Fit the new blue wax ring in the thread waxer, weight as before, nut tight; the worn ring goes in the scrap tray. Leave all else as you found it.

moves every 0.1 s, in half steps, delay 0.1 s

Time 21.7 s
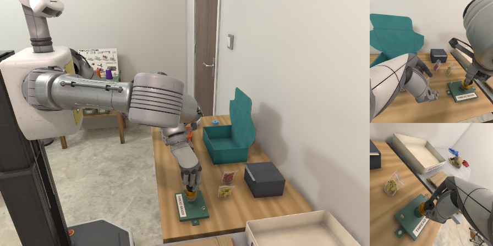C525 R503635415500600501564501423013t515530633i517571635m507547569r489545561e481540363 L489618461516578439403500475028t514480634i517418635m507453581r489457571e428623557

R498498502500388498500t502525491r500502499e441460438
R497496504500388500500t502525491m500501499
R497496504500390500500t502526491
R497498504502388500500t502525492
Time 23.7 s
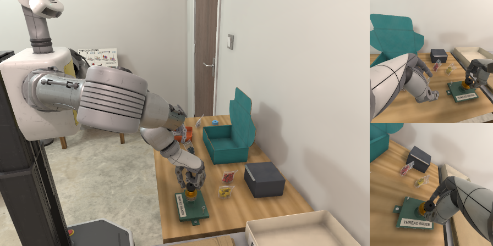C525 R504635416500600502593501463020t514525633i516576635m507547577r489545567e472537352 L489618461516578439403500475028t514480634i517418635m507453581r489457571e428624557

R496498501496614501500r500499504
R496498501498612502500
R496498501498612502500
R496498501497612504500e534536550
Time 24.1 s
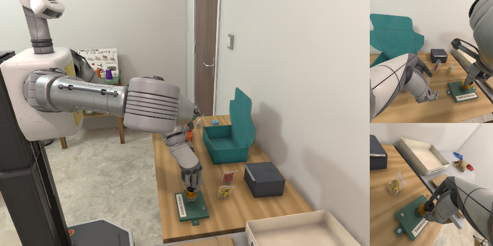C525 R504635415501600501535501406020t514525634i516577635m507547580r489544571e483545365 L489618461516578439403500475028t514480634i517418635m507453581r489457571e428624557

R495500503497612504500
R497500504500612502500e516518527
R498498502500614502500t501503500i500498500
R500496502500614500500t501506500i500495500e497518493
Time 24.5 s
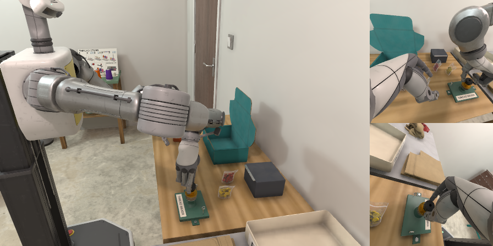C525 R503635416500600500454500411020t514526634i516577635m507547580r489544571e486550370 L489618461516578439403500475028t514480634i516418635m507453581r489457571e428624557

R498498502500592500500
R498498502502510502500i500495500
R498498502502430500500t501507498i501495499
R495496503500394500500t502518495i502485496m500500497r500500497
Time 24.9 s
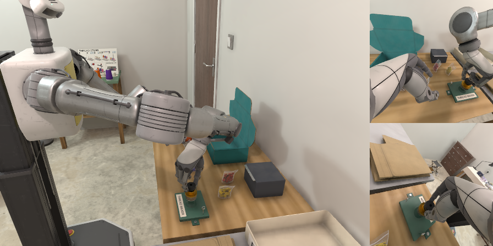C525 R504635415500600501442501418015t515529635i516573636m507547580r489544571e486550369 L489618461516578439403500475028t514480634i517418635m507453581r489457571e428624557

R495496503498386500500t503527491i504475491e506468513
R496496501500386500500t503528490i504474490m500500496r500500497
R496496499500386500500t503528490i504473490m500500497r500500497
R498496500500386498500t503528490m500500497r500500497
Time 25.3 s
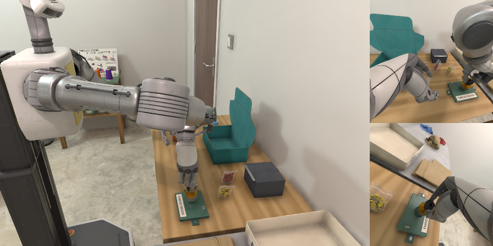C525 R503635416500600501522501402012t515531634i517572635m507547576r489544568e485544368 L489618461516578439403500475028t514480634i517418635m507453581r489457571e428624557

R498496502500386498500t503528490m500500497r500500497
R498496502500386500500t503528490m500500497r500501497e456460446
R498496502500386500500t503528490m500500497r500501497
R498496502500388498500t503527491m500500497r500501497
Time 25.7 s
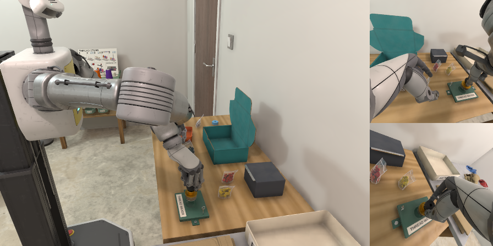C525 R503635416499600500587501451012t515531634i517572635m507547572r489545564e476536357 L489618461516578439403500475028t514480634i517418635m507453581r489457571e428624557

R498496502500388498500t503527491i504475491m500500497r500501497
R498496502502386498500t502526491m500501497e417466434
R498496502502392500500t502518495i502483495m500501499
R498496502502416500500t500505499i499495499m500500501r500500501
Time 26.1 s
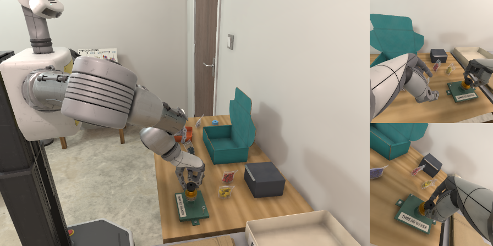C525 R503635415499600499595501531013t515531634i518572635m507548569r489546561e460529343 L489618461516578439403500475028t514480634i516418635m507453581r489457571e428624557

R495496503504440501500t500499500i499500500m500499502
R495496503504452501500i500501500r500499501
R495498503502454500500t500499500e510470516
R498498502502468500500e513476518
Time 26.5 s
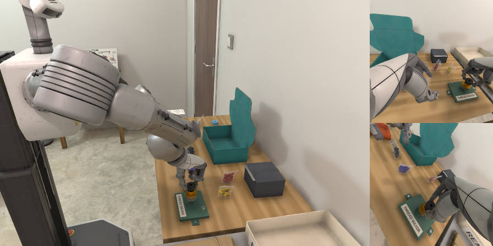C525 R503635416499600500575501566015t515529634i517575636m507547570r489545562e457525343 L489618461516578439403500475028t514480634i517418635m507453581r489457571e428624557

R500498500500500500500t499497500i500502500
R498500500500528500500t500497500
R498498500500540498500
R500496500500542498500t500497500m500500503r500500503
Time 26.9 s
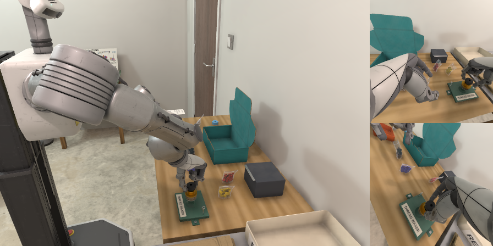C525 R503635416499600500583500556019t514526634i517576636m507547570r489545562e456528341 L489618461516578439403500475028t514480634i517418635m507453581r489457571e428624557

R500496502500544500500t500499500m500500506r500499506
R497498504498566500500m500500507r500499506
R497498504498594500500m500500506r500499506
R500498502498608498500i499500500e580530558
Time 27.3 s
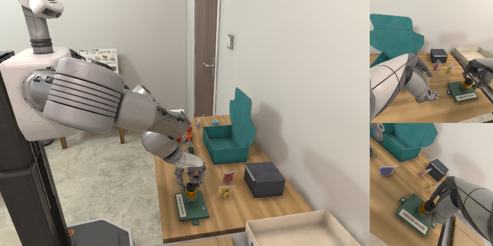C525 R503635416499600501599501510020t514525634i517577636m507546578r489543569e462532344 L489618461516578439403500475028t514480634i516418635m507453581r489457571e428624557

R500498502498612500500m499501502
R497498504496612499500r500500501
R496498501496614501500
R496498501496614501500m500500501e563536573
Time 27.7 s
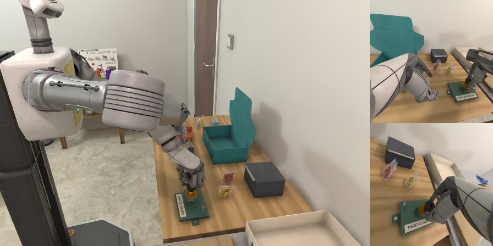C525 R504635415500600502575501433021t514525634i516577636m506547579r489543571e478540358 L489618461516578439403500475028t514480634i516418635m507453581r489457571e428624557

R498498502498614502500
R497498504498612502500
R495498503498612502500
R496498501498612502500e519520531
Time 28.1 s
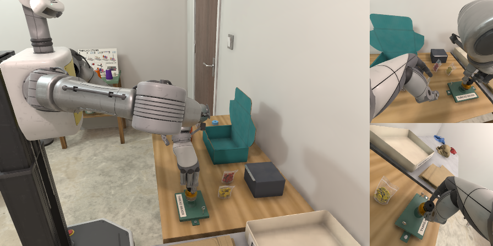C525 R503635416501600501500501400021t514525634i516577636m507547580r489543571e486548368 L489618461516578439403500475028t514480634i516418635m507453581r489457571e428624557

R498500502500612502500t500502500i500498500e511510518 Le500496502
R500498502500614500500t501505500i500495500
R498498502500610502500t501506500i500494500
R498498502502576502500t501505500i500494500
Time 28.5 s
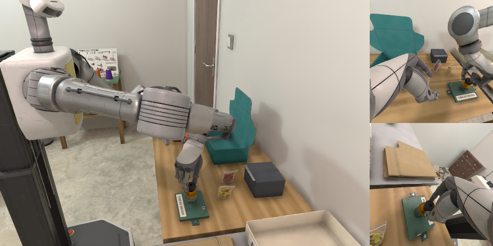C525 R503635416500600499426500432016t515528635i516574636m507547580r489543571e486551368 L489618461516578439403500475028t514480634i517418635m507453581r489457571e428623557

R498498500502530500500t501509498i501491498m500500499r500500499
Rt502519494i503482494m500500497r500500497
R498496502500500500500t503525492i504477492m500500496
R498498502500498500500t502523492i503479492r500500497
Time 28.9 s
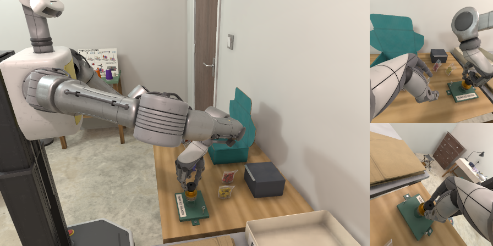C525 R503635416500600500418500443013t515530634i517571635m507547577r489543569e485552367 L489618461516578439403500475028t514480634i516418635m507453581r489457571e428623557

R498496502500462500500t503528490i504474490m500500497r500500497
R498496500500418500500t503528490i504473490m500500497r500500497
R498496502500394498500t503529490m500500497r500500497e511470520
R498496502500388498500t503529490m500500497r500501497
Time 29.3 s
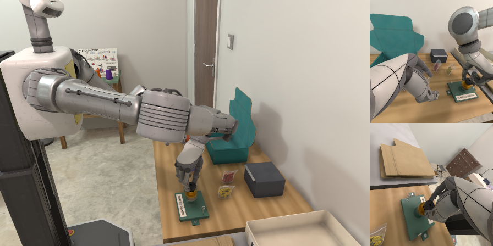C525 R503635416500600501455501411012t515530634i519571635m507547574r489543565e487549370 L489618461516578439403500475028t514480634i517418635m507453581r489457571e428623557

R500496500500386500500t503528490m500500497r500501497
R500496500500388500500t503528491m500500497r500501497
R500496502498388498500t503527491i501474490m500500497r500501498
R500496502500388498500t504527491m500501497e473462467
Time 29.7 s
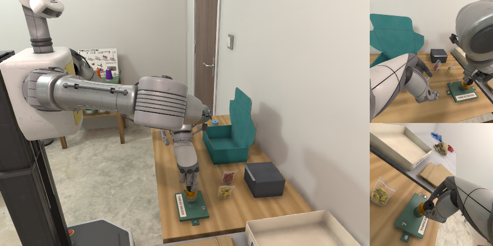C525 R503635415500600500537500407012t515530634i519571635m507547570r489545561e484542367 L489618461516578439403500475028t514480634i517418635m507453581r489457571e428623557

R500496502500388498500t503525492i501476492r500502499
R498496502500388498500t504523493i503478493m500501499
R498496502500388500500t503521494i503480494
R498498502500388500500t503518495i503483495
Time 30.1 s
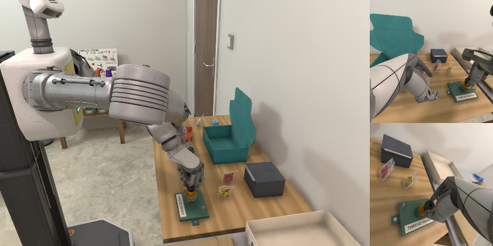C525 R504635415499600500594500465013t515530634i516571635m507548568r489546560e473534354 L489618461516578439403500475028t514480634i516418635m507453581r489457571e428624557

R498498502502388498500t503517495i502484495e416466428
R496496501502390500500t502514496i502487496
R496496501502410500500t501506499i501494499
R498498502502436500500t500499500i500499500
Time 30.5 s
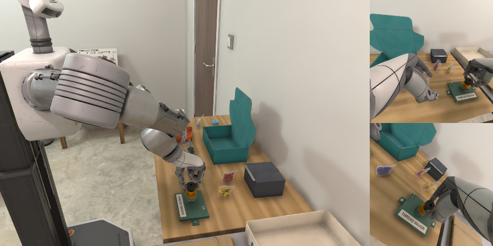C525 R503635415500600499592501540014t515530634i516573635m507548568r489547560e458528342 L489618461516578439403500475028t514480634i517418635m507453581r489457571e428624557

R497498504502450500500t500499500i501500500
R495498503502452500500t500499500e504474513
R495498503502460500500t500499500i501500500
R500498500502492500500t500498500i500501500e504498503
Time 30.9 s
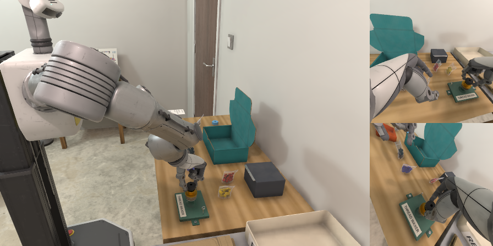C525 R503635416500600500572500569017t515528634i517574636m507548568r489547560e458523343 L489618461516578439403500475028t514480634i517418635m507453581r489457571e428624557

R500500498500522500500t499495500i499504500e492526485
R496500497500538500500i499503500
R498496502500542500500i500501500m500500501
R499496504500542500500t500500499m500499506r500498505e508522499
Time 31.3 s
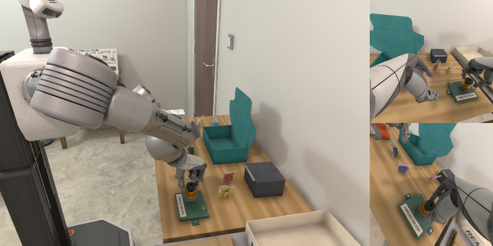C525 R503635415499600500586500551023t514523634i516577636m507548568r489547560e456528341 L489618461516578439403500475028t514480634i517418635m507453581r489457571e428624557

R499498504498556500500t500501500r500497507
R500498502498586500500m500500507r500497507
R500496502498606498500m500500503r500499506
R498498502498612498500m500500502
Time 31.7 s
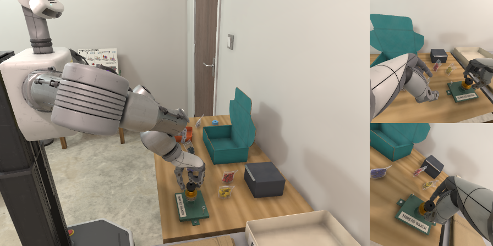C525 R504634415499600501600501496021t514524634i516577636m507547576r489543568e464534345 L489618461516578439403500475028t514480634i517418635m507453581r489457571e428624557

R497498504498612500500m500500502r500500503
R495500503498612502500e583532586
R496498501496614501500m500500502
R498496502496614501500m500500502
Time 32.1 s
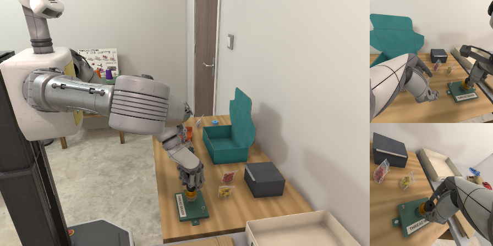C525 R504634416500600502564501423021t514524634i516577636m507547577r489543571e480542360 L489618461516578439403500475028t514480634i517418635m507453581r489457571e428623557

R496498501498612502500m500500502e540536555
R498500502498612502500m500500502
R498500502498614502500e520528530
R497498504500612502500
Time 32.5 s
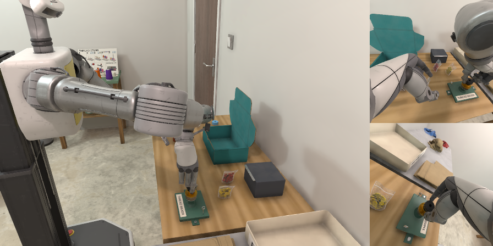C525 R503635415501600500485500401021t514524634i516577636m507547580r489543571e486549369 L489618461516578439403500475028t514480634i517418635m507453581r489457571e428624557

R497496504500612502500t501504500i500495500
R498498502502612502500t501505500i500493500e494526489
Rt501505500
R498498500502474500500t501504500i500498499
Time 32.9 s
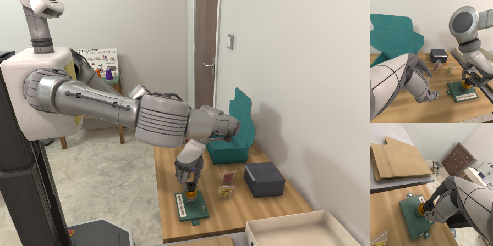C525 R504635415500600500425500434016t515527634i516573636m507547580r489543571e485553367 L489618461516578439403500475028t514480634i517418635m507453581r489457571e428623557

R498498502500410500500t501510498i502488497m500500499r500500499
R497496506500388500500t502520494i503480493m500500497r500500497
R497496504500386500500t502527491i504473490
R498496502500386498500t502525492m500500496r500500497e495460495
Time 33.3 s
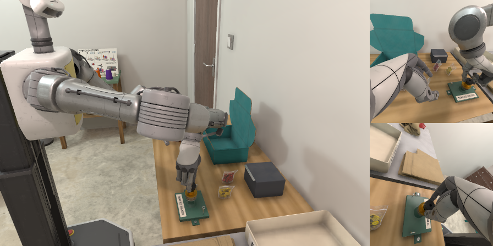C525 R504635416499600501488501401013t515530634i516571635m507547577r489543569e486549369 L489618461516578439403500475028t514480634i516418635m507453581r489457571e428623557

R496496501500386498500t502525492i504472490m500500497r500500497
R496496501498384500500t502525492i505473491m500500497r500500497
R498496502498386500500t502523492i505475491m500500497r500500497
R498496502500386498500t501521493i504477492m500500497r500501497
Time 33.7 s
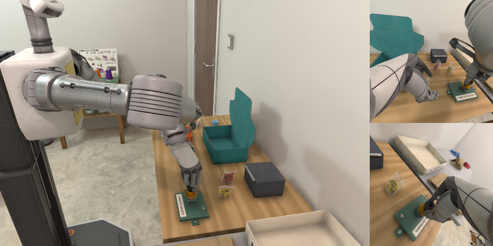C525 R504635415499600500566500425013t515530634i518571636m507547574r489543565e481540362 L489618461516578439403500475028t514480634i516418635m507453581r489457571e428623557

R496496501502386498500t501518495i501480494m500500497r500501497
R495496503500388500500t501518495i501481494m500500497r500501497
R495496503500388500500t501517495m500500497e418462430
R496496501502388500500t501515496i503482495m500501498r500501498
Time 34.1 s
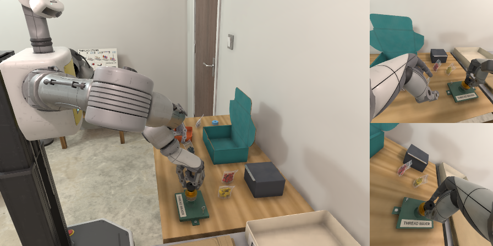C525 R504635416500600499600500499013t515530634i516571636m507547570r489544562e466533347 L489618461516578439403500475028t514480634i517418635m507453581r489457571e428624557

R496496501504402501500t500508498i501491498r500501500
R496496501504428501500t500500501i500499500m500500502r500500501
R496498501502446500500t500499500i500500499
R496498501502452500500i500500499r500499501e499478506
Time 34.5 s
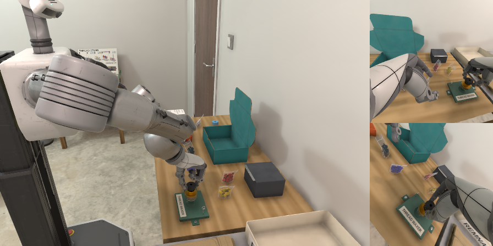C525 R503635416500600499583501555015t515529635i516574636m507547570r489545562e456529340 L489618461516578439403500475028t514480634i517418635m507453581r489457571e428624557

R496498501504456501500t500499500
R498498502502482500500t500498500i501499500
R500498500500520500500t499495500i500503500
R498500500500542502500i500504500m500499503r500499504
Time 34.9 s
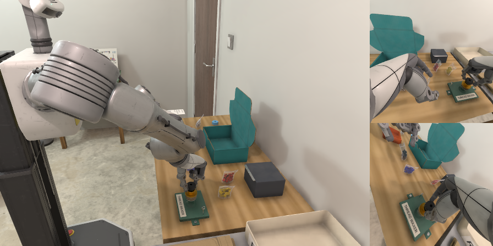C525 R503635416500600500576500565018t515526634i516575636m507547571r489544562e456527341 L489618461516578439403500475028t514480634i516418635m507453581r489457571e428624557

R500498500500550500500t500498500m500500506r500499506
R500496502500554498500i500501500m499500507r500499506
R500496502498576498500i500499500m499500506r500500505
R500498502498600500500m500500502e566526543
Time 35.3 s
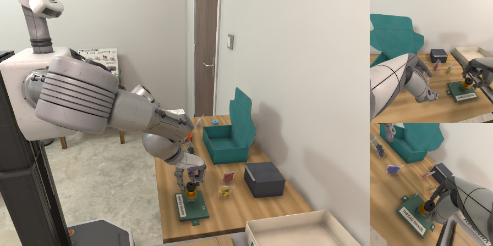C525 R503635415499600501596500526022t514524634i516578635m507547578r489543569e459531342 L489618461516578439403500475028t514480634i517418635m507453581r489457571e428623557

R499498504498612500500m500500502
R499496504498612500500i500499500
R498498502496614499500e586536583
R498498502496614499500
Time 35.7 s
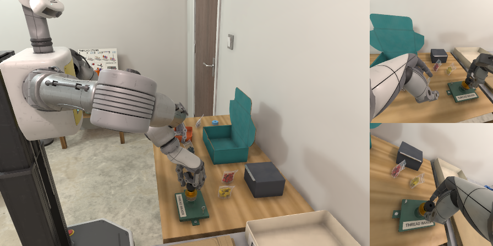C525 R504634415500600502585501447021t514524634i516577636m507546579r489543571e475538355 L489618461516578439403500475028t514480634i516418635m507453581r489457571e428624557

R498498502496614501500
R496498501498612502500
R496498501498614502500
R496498501498614502500e524530536
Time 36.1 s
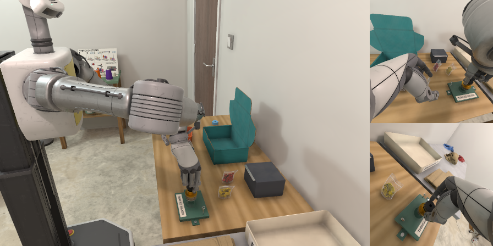C525 R504634415501600501517501402021t514524634i516577636m507546580r489543571e485547366 L489618461516578439403500475028t514480634i517418635m507453581r489457571e428624557

R495498503500614502500
R497498504500612502500t500502500i500498500e506524511 Le502498502
R498500502500612502500t501505500i500495500
R498498502500606502500t501505500i500494500
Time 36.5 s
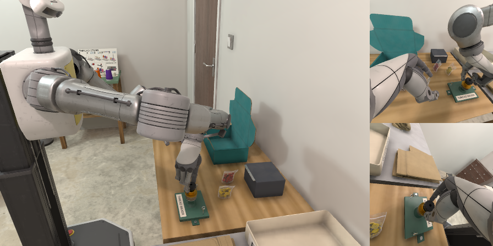C525 R504635416501600500439500421019t515526634i516576636m507546580r489543571e486552368 L489618461516578439403500475028t514480634i516418635m507453581r489457571e428623557

R498496502502568502500t501505500i500494500
R498496502502524500500t500505499i500495499
Rt501516495i502485495m500501498r500501498
R498498502500500500500t502526491i504476491m500500496r500500497
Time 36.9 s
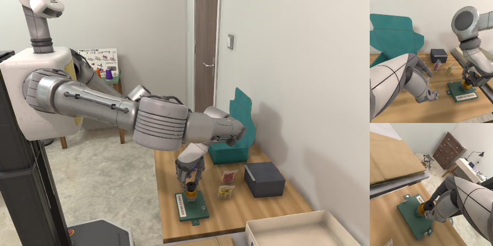C525 R503634416500600500418500443014t515529634i516572635m507547579r489543570e485554366 L489618461516578439403500475028t514480634i516418635m507453581r489457571e428623557

R498498502500492500500t502527490i504474490r500500497
R498496502500454500500t502528490i504473490m500500497r500500497
R496496501500412500500t502527491m500500497r500500497
R496496501500392500500t503527491m500500497r500500497e511474520
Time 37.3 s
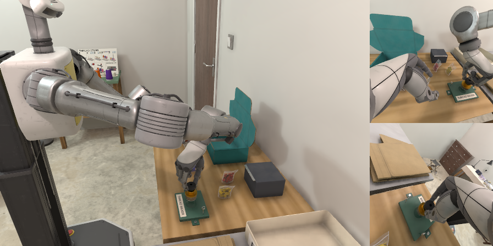C525 R503635416500600500441500419013t515530634i516571635m507547575r489544566e486552368 L489618461516578439403500475028t514480634i517418635m507453581r489457571e428623557

R498496502500388498500t503528491m500500497r500501497
R498496502500388498500t502527491i504474491m500500497r500501497
R498496502498386500500t502526491i504475491m500500497r500501497
R498496502498386500500t502525491m500500497
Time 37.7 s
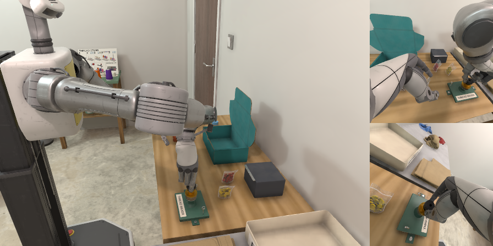C525 R504635416500600500521501402013t515530634i516571635m507547571r489545563e485545367 L489618461516578439403500475028t514480634i516418635m507453581r489457571e428623557

R498496502500388498500t502525492i504476492m500501498r500501498e470462463
R498496502500390498500t502524492m500501498
R498496502500388500500t501524492m500501499r500501499
R498496502500388500500t501523493i504477492m500501499r499501499
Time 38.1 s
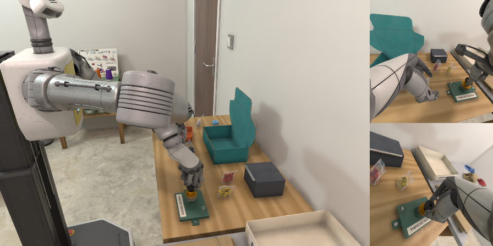C525 R504635415500600500586500450013t515530634i516571635m507548568r489546561e476537356 L489618461516578439403500475028t514480634i516418635m507453581r489457571e428623557

R498496502502388500500t501523493e419462426
R498498502502388500500t501522493i504478493
R496498501502392500500t501517495i503483495
R496496501502414498500t500506499i501494499
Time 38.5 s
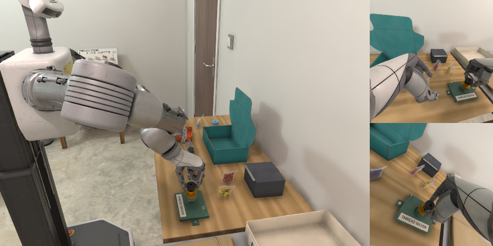C525 R503634415499600499596501529014t515530634i516572635m507549568r488546560e460530342 L489618461516578439403500475028t514480634i516418635m507453581r489457571e428623557

R496496501504440501500t500499500i499500500
R495498503504454503500e492482501
R495500503502454502500t500499500i500500499
R498498502502464500500t500499500
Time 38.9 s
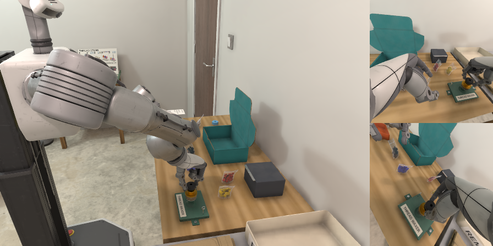C525 R503634416499600499576501565017t515529634i516574636m507549568r488546560e456526341 L489618461516578439403500475028t514480634i516418635m507453581r489457571e428624557

R500498500502498498500t499497500i500502500
R498500500500530500500t499497499i500503500
R498498500500544500500
R502496500500548498500t500499500
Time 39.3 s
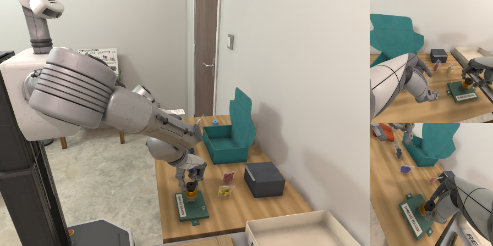C525 R503634416499600501583500555021t515525633i516577635m507549568r488546560e455528340 L489618461516578439403500475028t514480634i516418635m507453581r489457571e428624557

R500498502498558500500t500499500m500499502r501499502
R500498502498584500500i501499500m500499506r501499505
R500496502498604500500r500499507e571526548
R499496504498612498500m500500507r500499506
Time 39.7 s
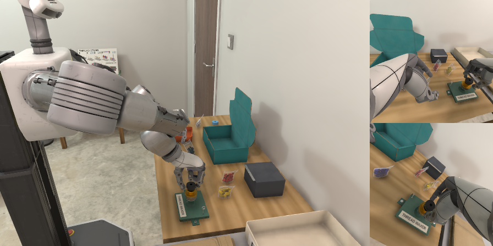C525 R503634415499600501600501501021t514525633i516576635m507548573r489545564e463533345 L489618461516578439403500475028t514480634i516418635m507453581r489457571e428623557

R499496504496614499500t500500501m500500506r500499505
R498498502496614499500m500499506r500498504e584538582
R496500501496614501500m500500502r500499503
R498498502498614502500m500500502
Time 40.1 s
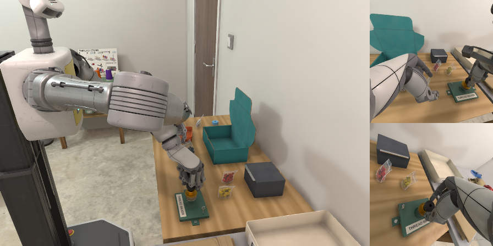C525 R504634416500600502567501426021t514524634i517576635m507547579r489543570e480541360 L489618461516578439403500475028t514480634i516418635m507453581r489457571e428623557

R496498501498614502500r500500501
R496498501498614502500e531538546
R496498501498614502500e524526538
R498498502498612502500
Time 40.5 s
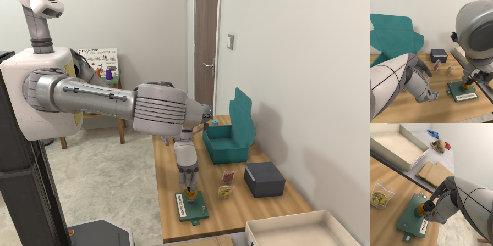C525 R503634416501600501490501401021t514525634i517576635m507547580r489543571e486548368 L489618461516578439403500475028t514480634i516418635m507453581r489457571e428623557

R498498502500612502500t501504500i500499501
R498498502500612502500t501506500i500497500
R498496502500578502500i500496500
R498498502502494500500t500501500i499494500e505496505
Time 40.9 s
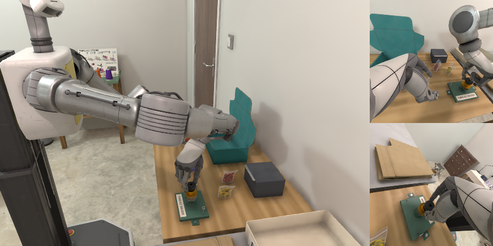C525 R504634416500600500425500433016t515528635i517574635m507547580r489543571e485553367 L489618461516578439403500475028t514480634i516418635m507453581r489457571e428623557

R496498501502420500500t500501500i499498500e511478520
R495496503500390500500t501510498i501492498m500500499r500500499
R497496504498386500500t502521494i503483494m500500497r500500497
R498496500498386498500t503528491i505475491m500500496
